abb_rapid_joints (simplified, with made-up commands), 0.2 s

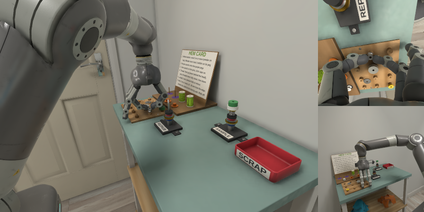R joints 26 36 79 92 -66 99 -137, 526 244 35, 0 0 -100, -95 30 0, 9, tips 0 -18 159, 30 96 175, 0 14 161, -30 96 176. Torso joints 488. Base. Camera 293 -341 300, 40 84 -38, 89 -46 -8
MoveAbsJ [26.4,36.2,79.4,91.7,-66.3,99.2,-137.0], v10, fine, tool0;
g_MoveTo 9.1;
Set_thumb [0.0,-18.4,158.5];
Set_index [30.3,96.0,175.3];
Set_middle [0.0,14.0,160.5];
Set_ring [-30.3,95.7,176.0];
Set_torso [487.9];
Set_base [0.0,0.0,0.0];

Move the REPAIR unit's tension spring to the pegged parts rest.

g_MoveTo 23.3;
Set_thumb [0.0,-26.5,158.5];
Set_index [30.3,106.2,170.3];
Set_middle [0.0,23.1,160.5];
Set_ring [-30.3,106.2,170.4];
